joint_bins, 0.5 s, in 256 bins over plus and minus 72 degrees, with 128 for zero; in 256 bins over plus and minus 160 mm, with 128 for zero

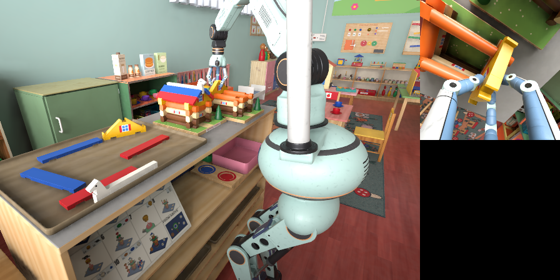R joints 33 31 85 5 57 -35, 459 -298 973, 0 0 -100, 100 -1 0, 31, tips 0 -22 148, 20 14 147, -19 14 147. Torso joints 265. Base. Camera -218 783 1197, 51 -76 -40, -83 -56 1

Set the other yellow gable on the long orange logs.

126 121 124 127 138 131 97 128 117 127 135 131 128 121 131 128 128 128 128 128
